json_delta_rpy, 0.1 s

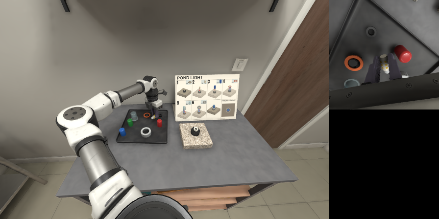R 788 -69 61, -8 -6 -100, -82 -56 10, 18. Base. Head -12 40. Camera 253 -18 557, 75 -16 -64, -21 -98 0

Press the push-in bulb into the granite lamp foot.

{"arm": {"position": {"x": -4.8, "y": -1.1, "z": 18.5}, "grip": 0.14}}
